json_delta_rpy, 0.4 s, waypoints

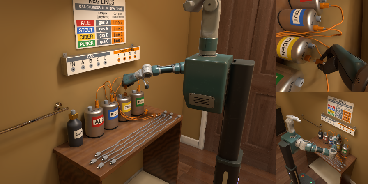R 677 -335 253, 61 -48 -63, 62 78 0, 6, tips 15 32 124, 16 60 125, 7 45 62, -11 43 55, -22 42 50. Base. Camera -152 961 727, 46 -83 -32, -87 -49 1

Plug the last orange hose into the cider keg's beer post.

{"arm": {"position": {"x": 0.0, "y": 1.3, "z": -6.1}, "rotation": {"roll": -1.0, "pitch": -2.9, "yaw": 0.0}, "grip": 0.00, "thumb": {"thumb_x": 4.1, "thumb_y": 17.9, "thumb_z": -6.2}, "index": {"index_x": 2.7, "index_y": -16.1, "index_z": -6.1}, "middle": {"middle_x": 0.0, "middle_y": 0.1, "middle_z": 0.0}, "ring": {"ring_x": -0.2, "ring_y": 0.2, "ring_z": -0.4}, "little": {"little_x": 0.8, "little_y": -0.8, "little_z": 0.7}}}
